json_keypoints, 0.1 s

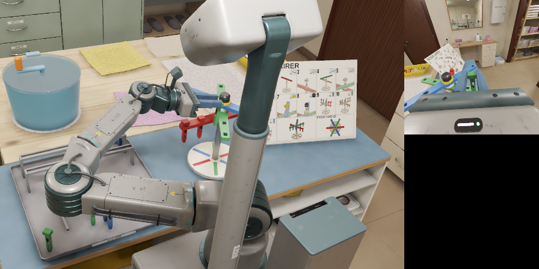R 435 -160 1149, -20 -97 -17, -98 20 0, 21. Base. Camera -497 534 1901, 65 -46 -60, -51 -85 10
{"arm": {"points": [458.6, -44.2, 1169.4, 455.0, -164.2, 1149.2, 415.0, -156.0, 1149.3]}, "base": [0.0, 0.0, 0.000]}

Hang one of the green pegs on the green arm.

{"arm": {"points": [464.3, -66.5, 1154.2, 421.0, -178.1, 1141.4, 403.0, -169.3, 1141.5]}, "base": [0.1, 0.0, 0.000]}
